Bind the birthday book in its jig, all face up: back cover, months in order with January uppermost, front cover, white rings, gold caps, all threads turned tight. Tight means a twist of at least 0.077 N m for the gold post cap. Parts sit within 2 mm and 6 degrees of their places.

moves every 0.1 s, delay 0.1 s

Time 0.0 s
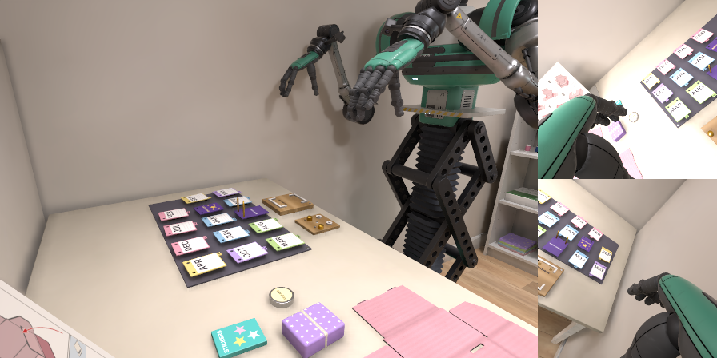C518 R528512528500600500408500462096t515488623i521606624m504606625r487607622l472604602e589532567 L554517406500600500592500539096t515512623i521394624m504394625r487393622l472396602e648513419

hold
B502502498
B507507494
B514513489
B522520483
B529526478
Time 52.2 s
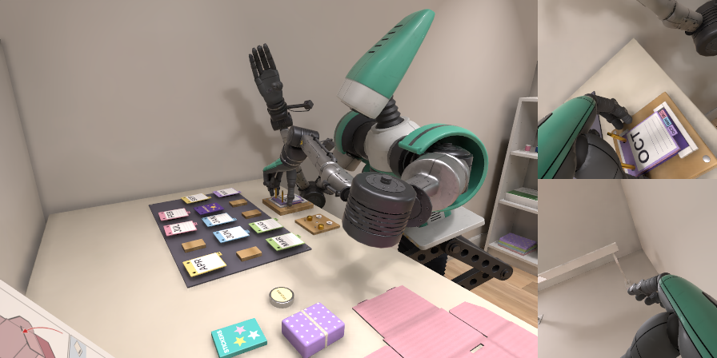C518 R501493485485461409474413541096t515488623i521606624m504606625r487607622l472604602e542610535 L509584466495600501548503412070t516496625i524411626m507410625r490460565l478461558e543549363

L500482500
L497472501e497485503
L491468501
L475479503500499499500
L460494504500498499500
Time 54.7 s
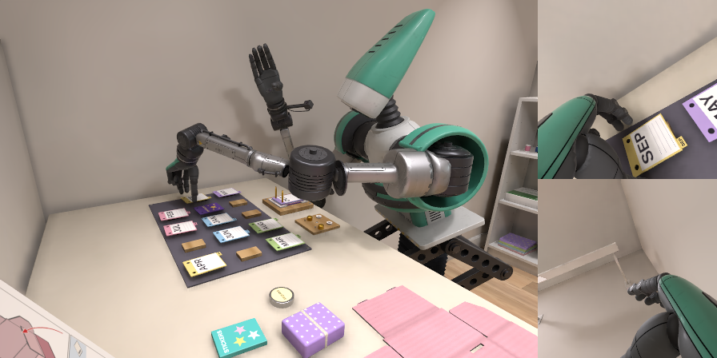C518 R501493485485461409474413541096t515488623i521606624m504606625r487607622l472604602e542610535 L439585472498600501557502418067t515496625i524413626m506413625r490460566l478460559e523548408

L501508500t500497500
hold
Lt500500499m500501500
Lt500498500i500502500m500502500r500500498l501500499
Lt500497500i500503500m500503500r499500500l501501501
Lt500495500i500504500m500505500
Li500504500m500505500r500500501l500500501
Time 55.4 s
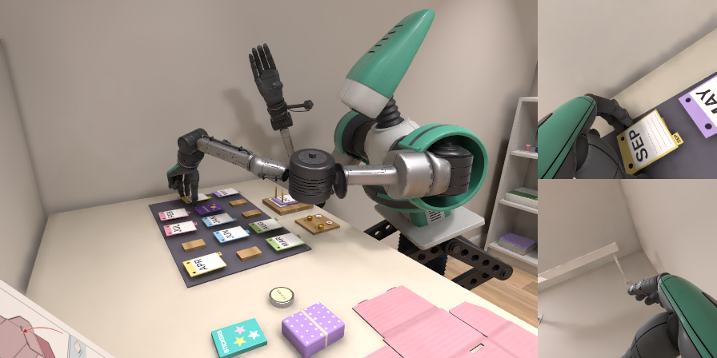C518 R501493485485461409474413541096t515488623i521606624m504606625r487607622l472604602e542610535 L439587472498600501557502418061t515492625i524416626m506416625r490460565l479461559e523550408

Lt500496500i500503500
Lt500498500i500501500
Lt500496500i500501500r500499498l500500498
L500499500t500495500i500502500m500502500r500500497
L500494500r500500497l500500497
L501488500i499503499m500503499r500500497
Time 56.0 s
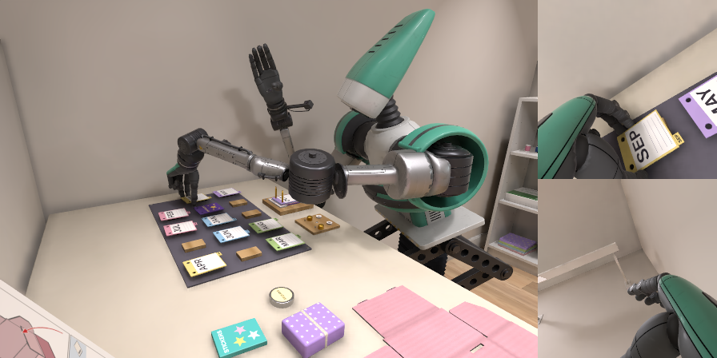C518 R501493485485461409474413541096t515488623i521606624m504606625r487607622l472604602e542610535 L439587472498600501557502418053t515488625i524419626m506420626r490460564l479461558e523550408

L501485500l501499498
L501486500i500502500r500499498
L500491500
hold
hold
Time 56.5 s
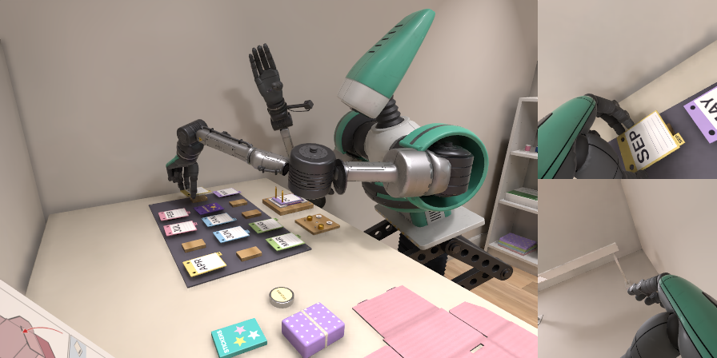C518 R501493485485461409474413541096t515488623i521606624m504606625r487607622l472604602e542610535 L439582472498600501557502418053t515488625i524420625m506420625r490459561l479460556e523547408

hold
L508497499e500497488
L518495498500501500500
L532493496500502499500
L544491496500504499500
L551489495500504499500
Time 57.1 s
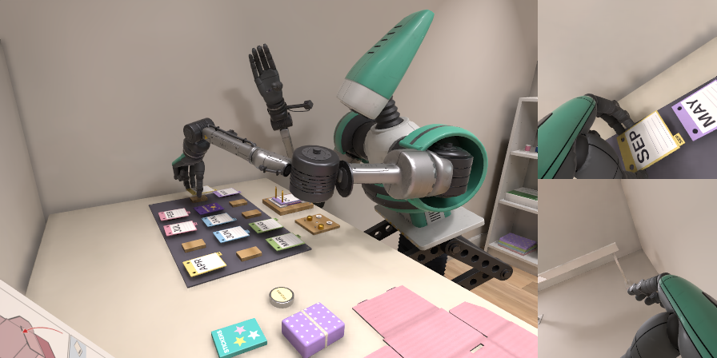C518 R501493485485461409474413541096t515488623i521606624m504606625r487607622l472604602e542610535 L446580472498600501556502417053t515488625i524420626m506420625r490459561l479460555e524547400

L553488495501504499500e513497461
L553488495501504498500e514495465
L553488495500504498500
L553488495500504498500
L553489495500504499500
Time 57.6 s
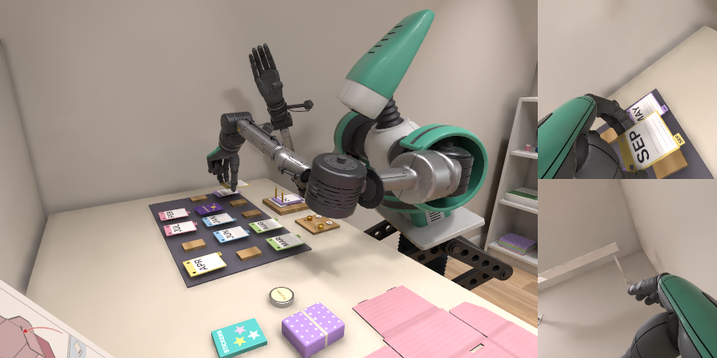C518 R501493485485461409474413541096t515488623i521606624m504606625r487607622l472604602e542610535 L473574469499600502550502414053t515488625i524420626m506420625r490459561l479460555e531546380

L554493495500503499500e516497476
L554496495500502499500e516496477
L552499495e516497479
L546503495e514500483
L532506497e510501488
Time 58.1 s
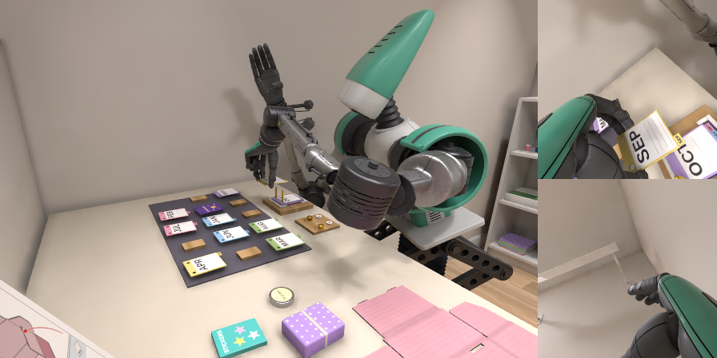C518 R501493485485461409474413541096t515488623i521606624m504606625r487607622l472604602e542610535 L500571467499600502547502412053t515488625i524420626m506420625r490459561l479460555e539545367

L518510499
L507508500
hold
hold
hold
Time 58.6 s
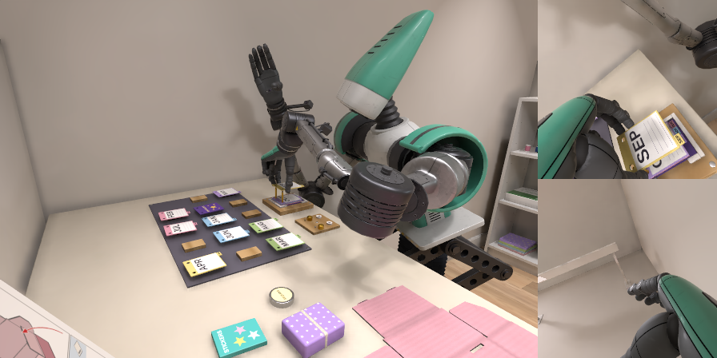C518 R501493485485461409474413541096t515488623i521606624m504606625r487607622l472604602e541610535 L509574466500600502546502411053t515488625i524420626m506420625r490459561l479460555e542545364

L500500500500500499500
L500502499
L500505499
L501508499
L501512500
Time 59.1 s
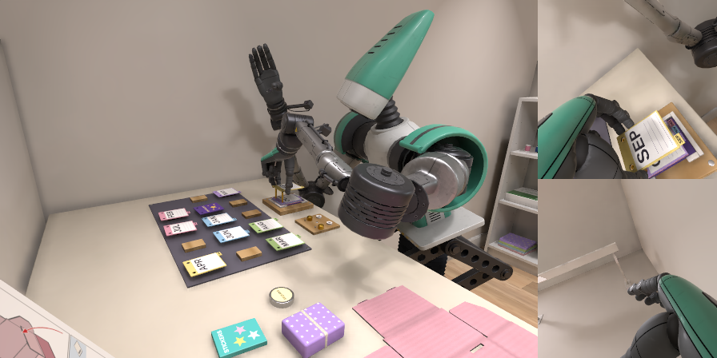C518 R501493485485461409474413541096t515488623i521606624m504606625r487607622l472604602e542610535 L509576466501600502546501411053t515488625i524420626m506420625r490459561l479460555e542546364

L500515500
L500517500
L500515500
L500509500
hold
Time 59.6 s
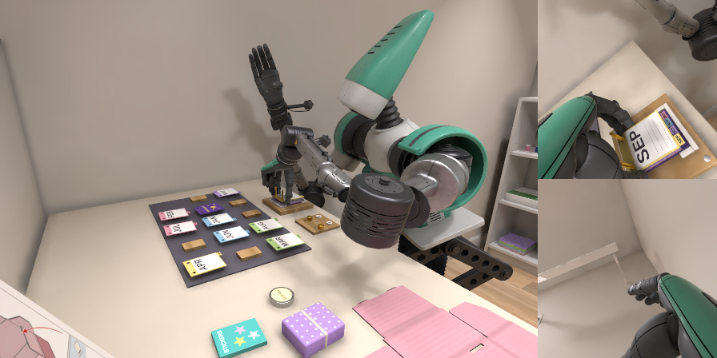C518 R501493485485461409474413541096t515488623i521606624m504606625r487607622l472604602e542610535 L509583466501600502546501411053t515488625i524420626m506420625r490459561l479460555e543550363

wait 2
Lt500498500i500501500m500501500
Lt501500500i500501500m500501500
Lt500501500i500499500m500499500
Lt500502500i500498500m500498500
Lt500502500i500497500m500497500
Lt500503500i500497500m500497500
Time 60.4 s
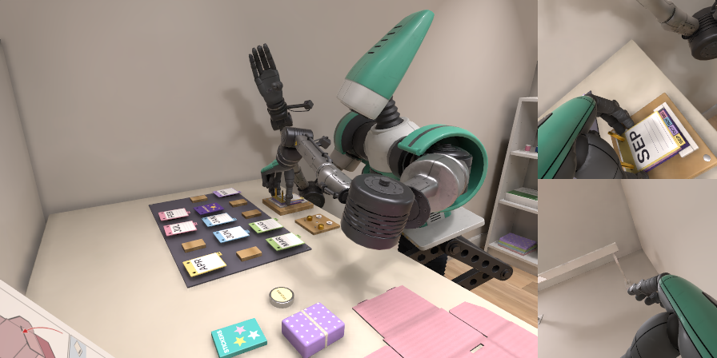C518 R501493485485461409474413541096t515488623i521606624m504606625r487607622l472604602e542610535 L509584466501600502546501411056t515490625i524418626m506419625r490459561l479460555e543550363

Lt500507500i500492500m500492500r500500502l500500502
Lt500505500r500501503l500501502
Lr500501503l500501503
hold
L501495500r500500502
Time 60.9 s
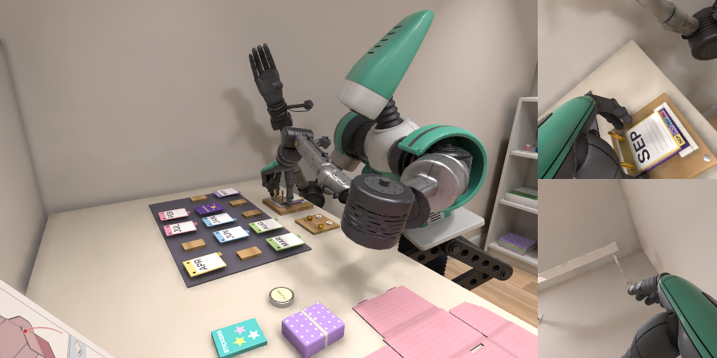C518 R501493485485461409474413541096t515488623i521606624m504606625r487607622l472604602e542610535 L509584466501600502546501411070t515496625i524410626m507411625r490460564l479461558e543550363

L501488500l500500501
L500478499
L499469497e500485501
L495472488
L490485474
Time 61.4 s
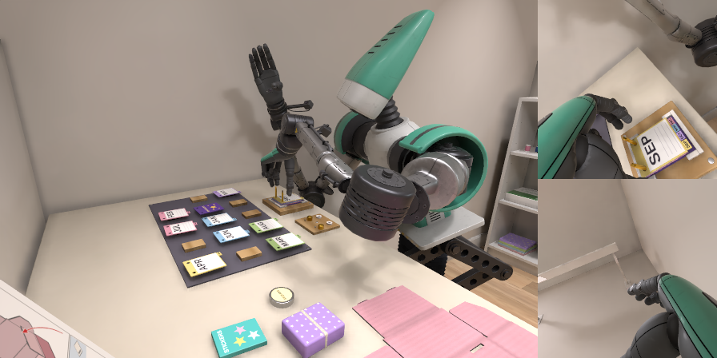C518 R501493485485461409474413541096t515488623i521606624m504606625r487607622l472604602e542610535 L509574465501600502546502411071t515496625i524410626m507410625r490460566l479461559e542547363

L486500461
L483506453500500501500
L482507450
L482506450e529506479
L483508452e526503484
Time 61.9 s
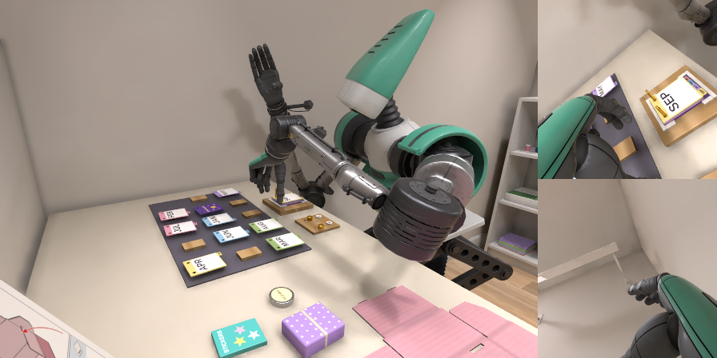C518 R501493485485461409474413541096t515488623i521606624m504606625r487607622l472604602e542610535 L501574443500600502546502411071t515496625i524410626m507410625r490460566l479461559e554549353

L483510454499500501500
L487513464
L493516480
L497513493
L499507499
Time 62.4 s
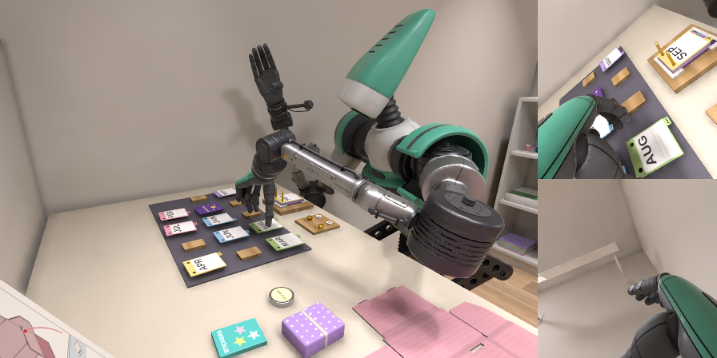C518 R501493485485461409474413541096t515488623i521606624m504606625r487607622l472604602e542610535 L495581425499600502546502411071t515496625i524410626m507410625r490460566l479461559e564552347

hold
hold
hold
L500504500t500496500i500504500m500504500
L500510500
L500513500t500501500i500499500m500501500
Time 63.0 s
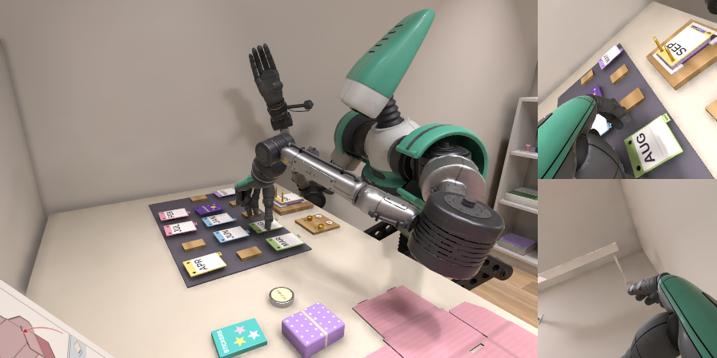C518 R501493485485461409474413541096t515488623i521606624m504606625r487607622l472604602e542610535 L494582425499600501546502411069t515495625i524411626m507411625r490460566l479461559e565552347

L500512500t500497500i500501500m500502500r500500499l500500499
L500507500t500499500m500501500r500500501l501500500
Lt500498500i500501500m500502500r499500500
Lt500497500i500502500m500502500r500500498l500500498
Lt500499500i500501500m500501500r499500500l499500500
Li500502500m500502500r500500501l500500501
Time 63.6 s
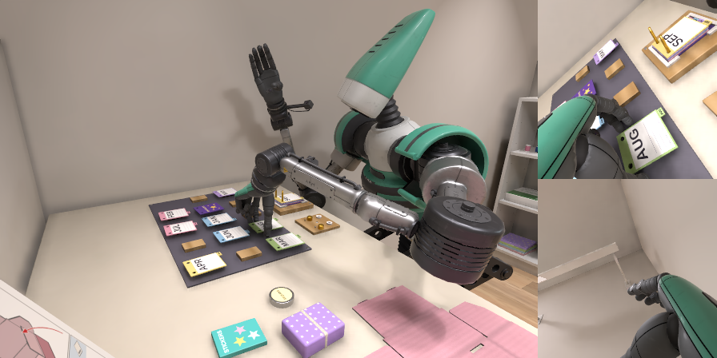C518 R501493485485461409474413541096t515488623i521606624m504606625r487607622l472604602e542610535 L494587425499600501546502411061t515491625i524414626m506416625r490460565l479461558e565554347

Lt500496500i500505500m500505500
hold
Li500504500
Lt500499500i499500500m500501500
Lt500497500i500501500m500502500r500500498l500500498
L501499500r500500497
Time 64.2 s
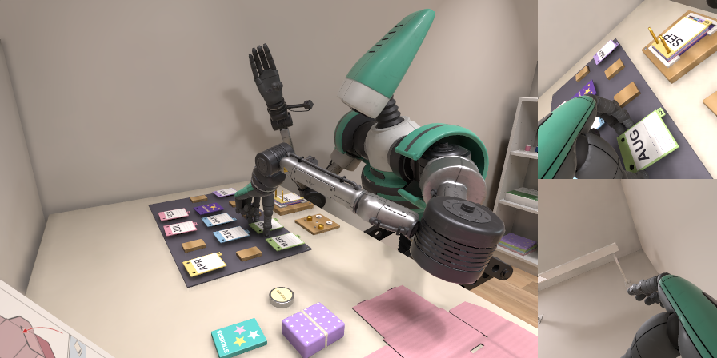C518 R501493485485461409474413541096t515488623i521606624m504606625r487607622l472604602e542610535 L494587425499600501546502411054t515489625i524419626m506420625r490460566l479461560e565554347

L501494500t500496500i500502500r500500497l500500497
L500488500m500503500r500500497
L500485500t500496499r500499498l501499498
L500486500m500503499
L500491500r500499499
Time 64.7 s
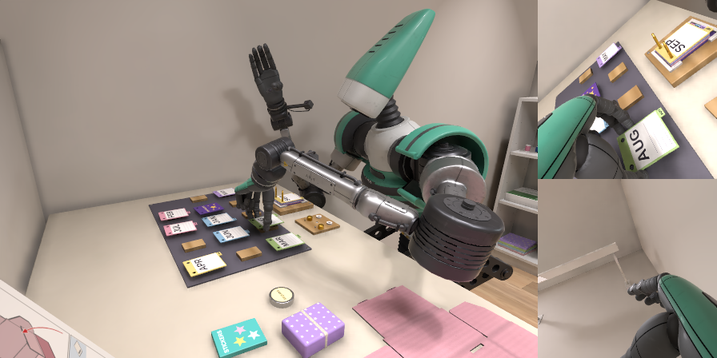C518 R501493485485461409474413541096t515488623i521606624m504606625r487607622l472604602e542610535 L494583425499600501546502411053t515488625i524419626m506420626r490460562l479460556e565553347

hold
hold
hold
L503497506
L506493514501500500500
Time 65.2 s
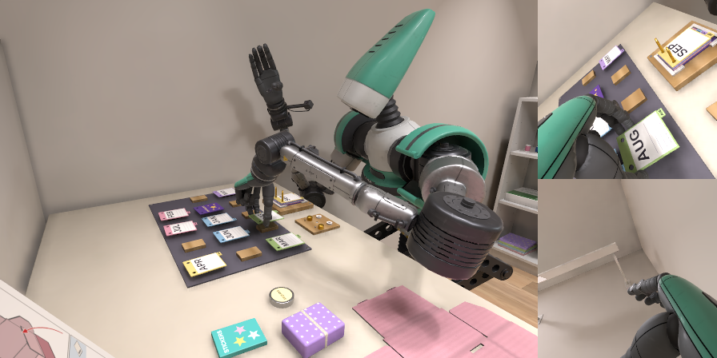C518 R501493485485461409474413541096t515488623i521606624m504606625r487607622l472604602e542610535 L494581425499600501546502411053t515488624i524419626m506421625r490459561l479460555e564552347

L510486526501501499500e488493505
Re498501498 L513482535502501499500e483491509
L515481541e479491512
L516482543502500499500e478491514
L518488545
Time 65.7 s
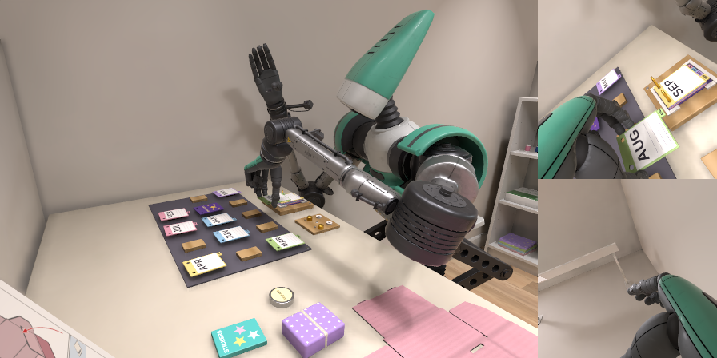C518 R501493485485461409475413541096t515488623i521606624m504606625r487607622l472604602e542610534 L500573442500600504546503411053t515488624i524419626m506421625r490459561l479460555e558549351

L518494546
L517500545
L515502540
L510507528
L506510514
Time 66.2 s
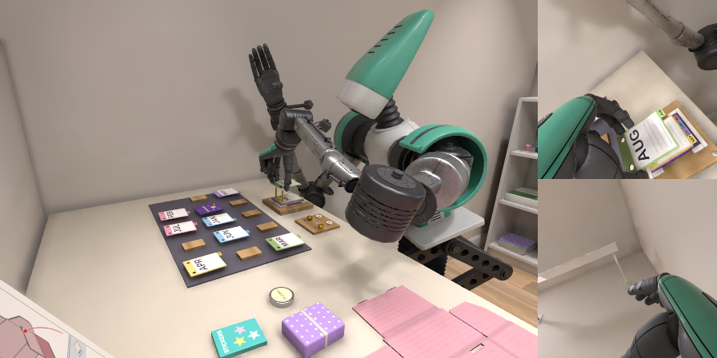C518 R501493485485461409474413541096t515488623i521606624m504606625r487607622l472604602e542610534 L509572464501600504546504411053t515488624i524419626m506421625r490459561l479460555e545546361

L502508505
L501503501
hold
hold
L500500499500501501500
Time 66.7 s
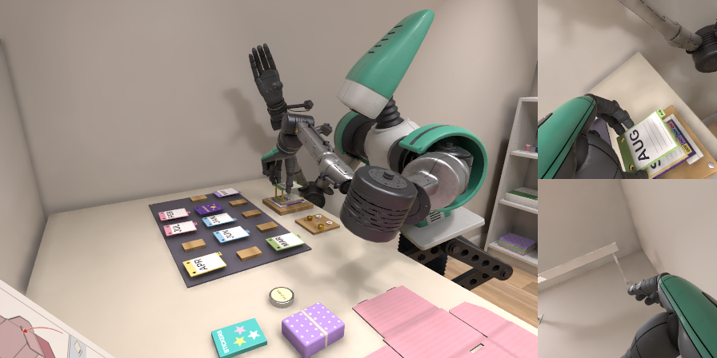C518 R501493485485461409474413541096t515488623i521606624m504606625r487607622l472604602e542610534 L510575466501600505546504411053t515488624i524419626m506421625r490459561l479460555e543547363

L500501499499501502500
L500504499
L500508500
L500512500e502502498
L500514500
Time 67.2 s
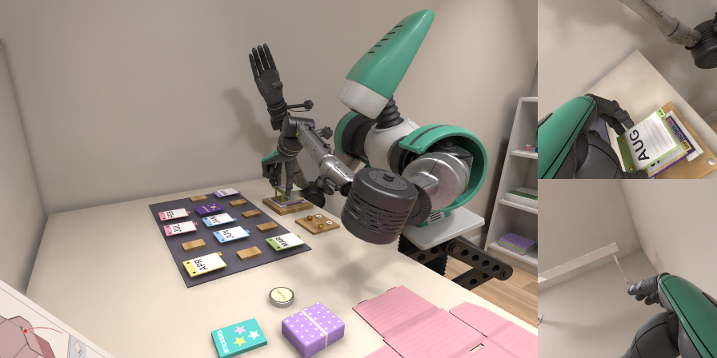C518 R501493485485461409474413541096t515488623i521606624m504606625r487607622l472604602e542610534 L509577466499600504545504411053t515488624i524419626m506421625r490459561l479460555e543548363

L500514500
L501514500
L501508500
hold
hold
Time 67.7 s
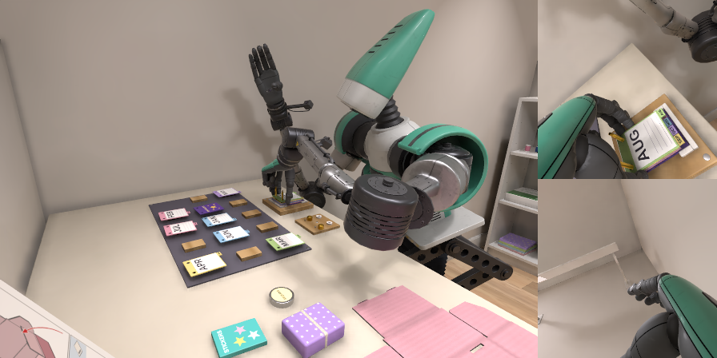C518 R501493485485461409474413541096t515488623i521606624m504606625r487607622l472604602e542610534 L509583466499600504545504411053t515488624i524419626m506421625r490459561l479460555e544550362

Lm500502500
Lt500499500i500501500m500501500
Lt500501500i500499500m500499500
Lt500502500i500498500m500499500
L500500500t500502500i500497500m500498500
Lt500503500i500497500m500497500
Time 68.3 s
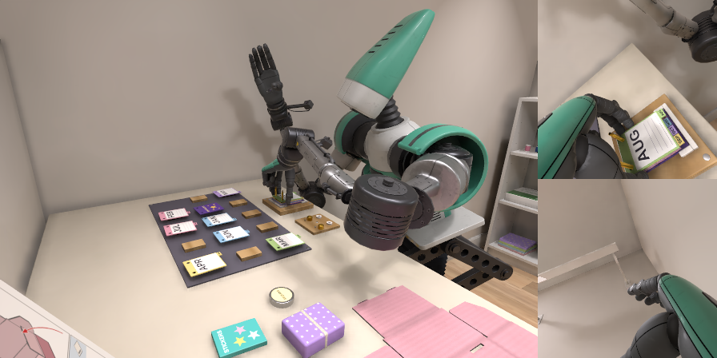C518 R501493485485461409474413541096t515488623i521606624m504606625r487607622l472604602e542610534 L509583466499600504545504411056t515490624i524419626m506419625r490459561l479460555e544550362

Lt500505500i500495500m500493500r500500501l500500501
Lt500506500i500494500m500492500r500500502l500500502
Lt500504500l500501503
Lr500500502
L500498500r500500502
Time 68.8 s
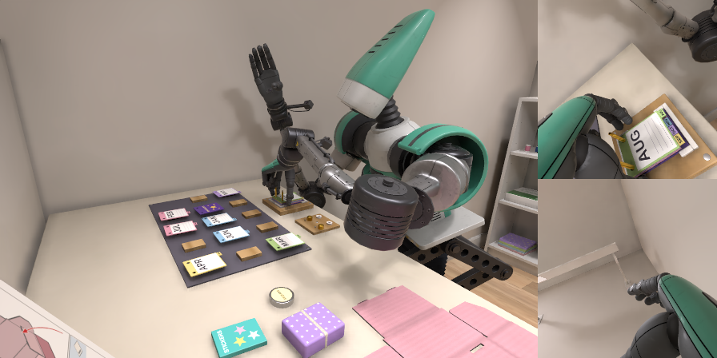C518 R501493485485461409474413541096t515488623i521606624m504606625r487607622l472604602e542610534 L509583466499600504545504411070t515496624i524411626m506411625r490459563l479460557e544550362

L500491500r500500502l500500501
L500482500
L497472498r500501501
L492468495
L480479487
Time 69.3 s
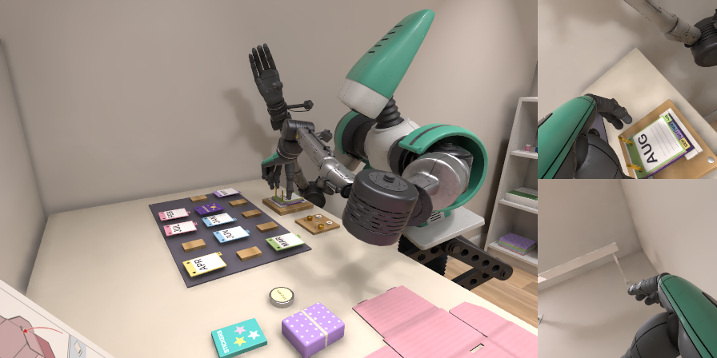C518 R501493485485461409474413541096t515488623i521606624m504606625r487607622l472604602e542610534 L509577465499600504545504411071t515496624i524411626m507410625r490459565l479461559e543547362

L467493479e503499497
L458502473
L454503471
L454504471500501500500
L454504471
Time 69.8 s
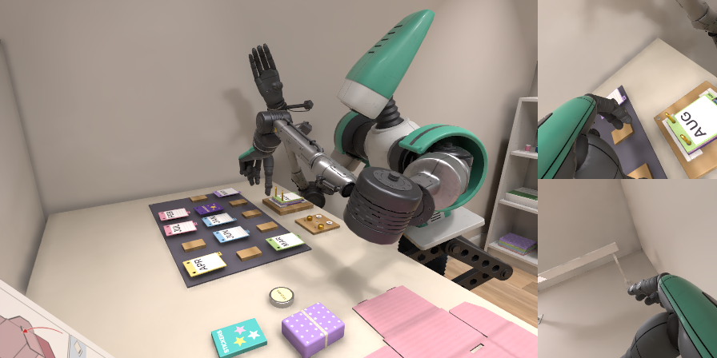C518 R501493485485461409474413541096t515488623i521606624m504606625r487607622l472604602e542610534 L492572455499600504545504411071t515496624i524411626m506410625r490460566l479461559e544548362

L454504470e494501506
L454503470499500501500
L454503470
L454504471
L454504471499501501500
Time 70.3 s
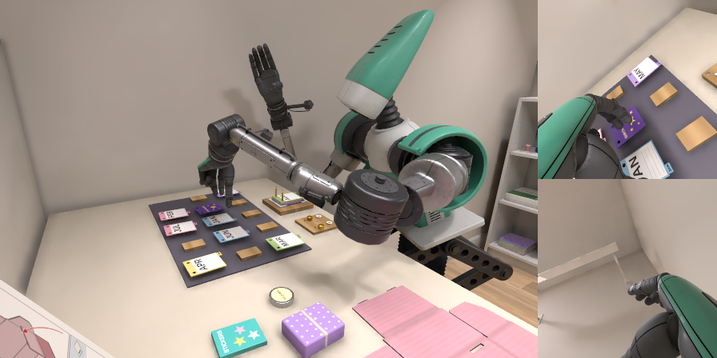C518 R501493485485461409474413541096t515488623i521606624m504606625r487607622l472604602e542610535 L468574439500600503544503410071t515496624i524411626m506410625r490460566l479461559e540549366

L454503471
L455505472e482493529
L459507475e482491532
L473511484
L488516493
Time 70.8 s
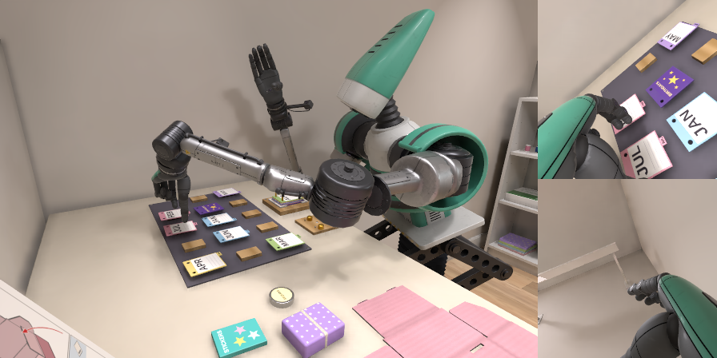C518 R501493485485461409474413541096t515488623i521606624m504606625r487607622l472604602e542610534 L445577424500600503543503410071t515496624i524411626m506410625r490460566l479461559e531547379

L496511498
hold
hold
hold
L500505500499500500500t500496500i500501500m500503500
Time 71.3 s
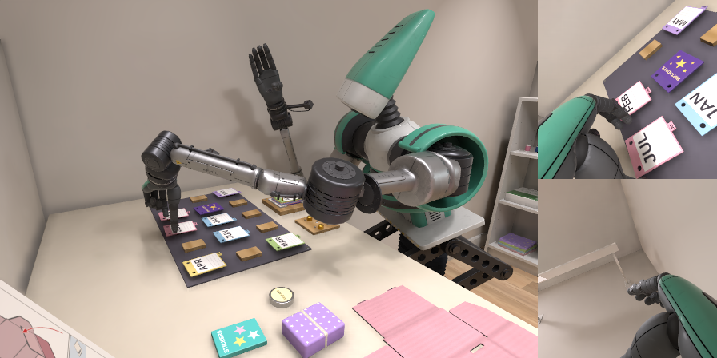C518 R501493485485461409474413541096t515488623i521606624m504606625r487607622l472604602e542610535 L441582422499600503543503410071t515496624i524411626m506410625r490460566l479461559e530549382

L500511501i500499500m500501500
L500514501499500500500t500494501i500501500m500502500r500499498l500500499
L500512500t500499500i500503500m500502500r500500501l500500501
L500508500t500496500i500501500r499500500l501500500
Lt500501500i500501500r500500501l501500501
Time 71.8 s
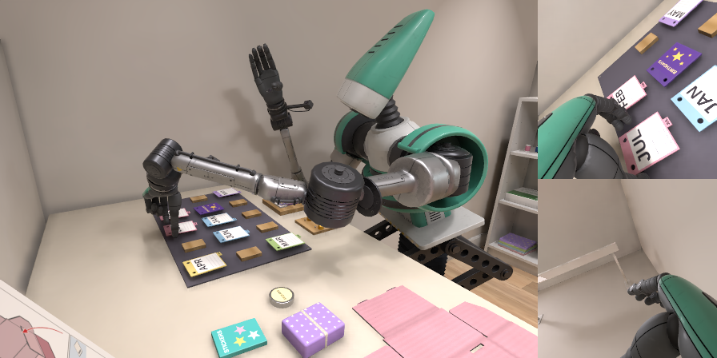C518 R501493485485461409474413541096t515488623i521606624m504606625r487607622l472604602e542610535 L441587422499600501543501410064t515491625i524412626m506413625r490460565l478461559e530551382

Li500502500
L501499500i500502500
hold
hold
Lt500498500i500502500m500503500
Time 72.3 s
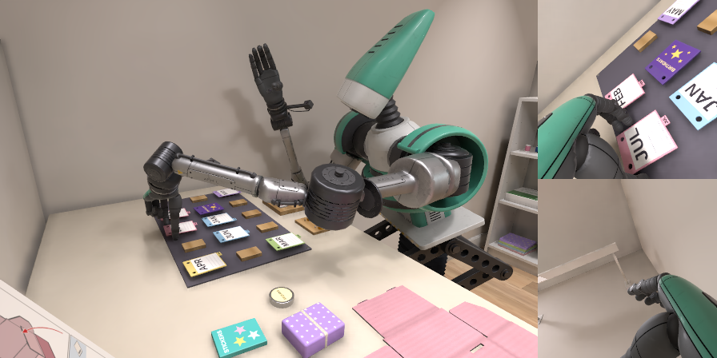C518 R501493485485461409474413541096t515488623i521606624m504606625r487607622l472604602e542610535 L441587422499600501543502410063t515492625i524414626m506414625r490460566l479461560e530551382

Lt500496500i500504500m500505500
Li500504500m500505500
Lt500496500i500504500m500504500
Lt500499500i500501500m500501500
Lt500496500i500501500m500502500r500500498l500500498
L500498500r500500497
L500494500i500502500l500500497
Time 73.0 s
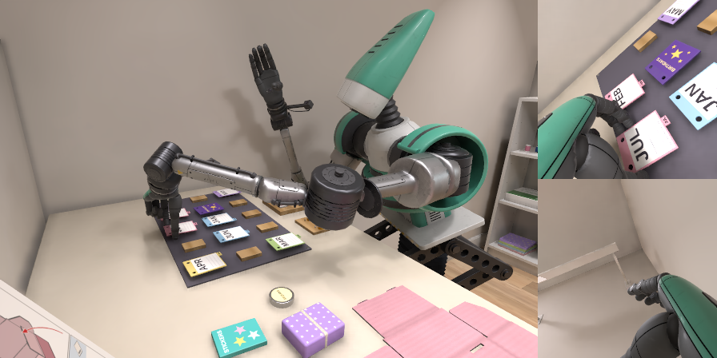C518 R501493485485461409474413541096t515488623i521606624m504606625r487607622l472604602e542610535 L441587422499600501543502410054t515488625i524419626m506419625r490460565l479461559e530551382

L500488500t500496499m500503499r500500497
L500485500i500503499l500500498
L501486500r499499498l500499498
L501491500i500502500m500502500
hold
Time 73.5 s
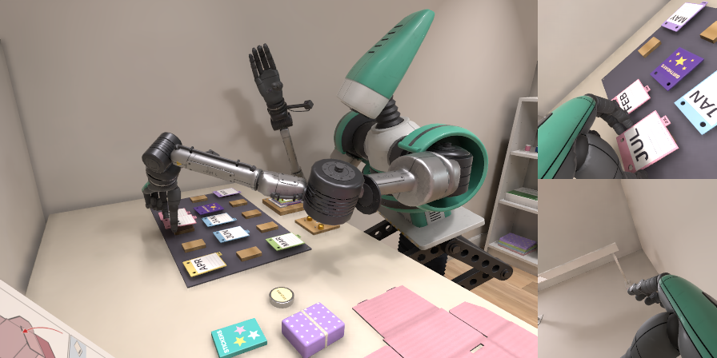C518 R501493485485461409474413541096t515488623i521606624m504606625r487607622l472604602e542610535 L441582422499600501543502410053t515488624i524420625m506420625r490459561l479460555e529549383

hold
hold
L507498505
L515497510
L527494516500499500500e514502474
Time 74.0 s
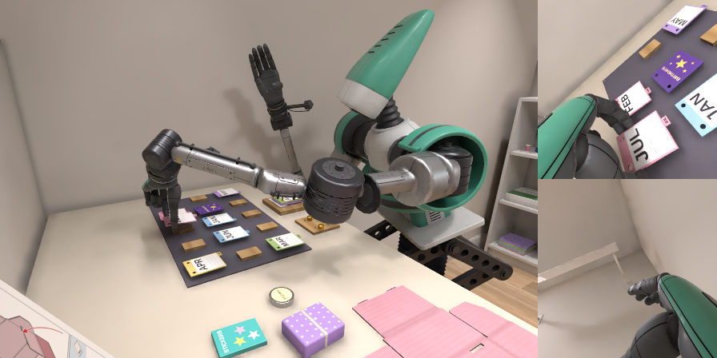C518 R501493485485461409474413541096t515488623i521606624m504606625r487607622l472604602e542610535 L442581423499600501543502410053t515488624i524420626m506420625r490459561l478459555e530549382

L537492522e518501470
L544491527500499500500e519501472
L545491529501499500500e517500477
L545490529501499500500
L545491528501499499500
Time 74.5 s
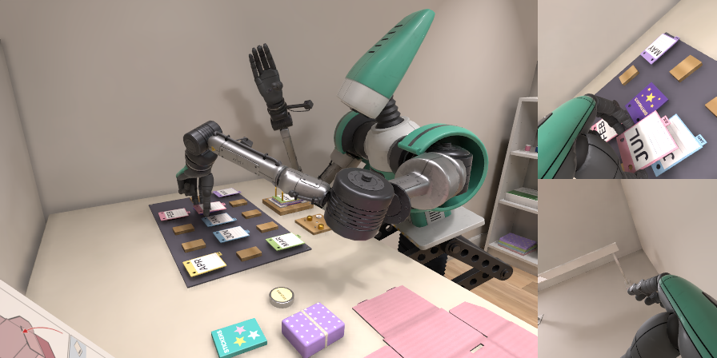C518 R501493485485461409475413541096t515488623i521606624m504606625r487607622l472604602e542610535 L460577435498600501544502410053t515488624i524420626m506420625r490459561l478459555e538549368

L545490528501499499500
L545490529500499499500
L545490529500499500500e506491493
L545491529500499500500
L545495528
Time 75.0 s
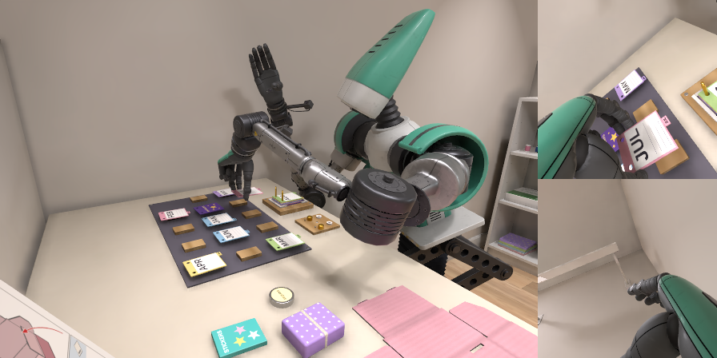C518 R501493485485461409474413541096t515488623i521606624m504606625r487607622l472604602e542610535 L483572449497600501546502411053t515488624i524420626m506420625r490459561l478459555e543547363

L545498528
L543500527
L539502525e496493505
L527507518
L515511510
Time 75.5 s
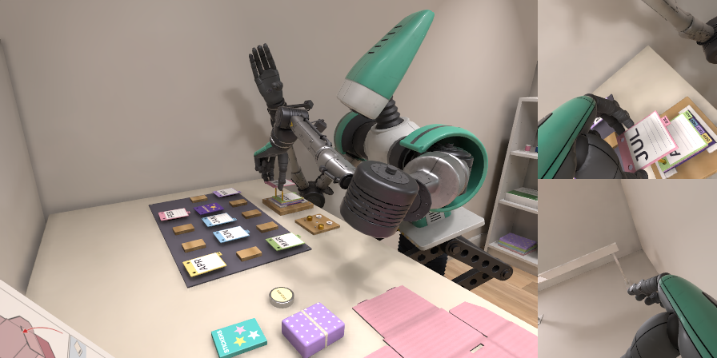C518 R501493485485461409474413541096t515488623i521606624m504606625r487607622l472604602e542610535 L506571464497600502547503412053t515488624i524420626m506420625r490459561l478459555e543544363

L505508503
hold
L500500500500499500500
hold
hold
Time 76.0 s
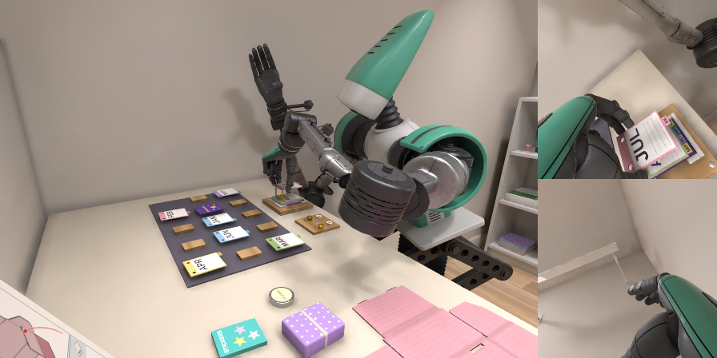C518 R501493485485461409474413541096t515488623i521606624m504606625r487607622l472604602e541610535 L510575466498600502547503412053t515488624i524420626m506420625r490459561l478459555e542545364

L500500499501500500500
L500501498502499499500
L501504499t501496500
L501508500501500500500
L500511500
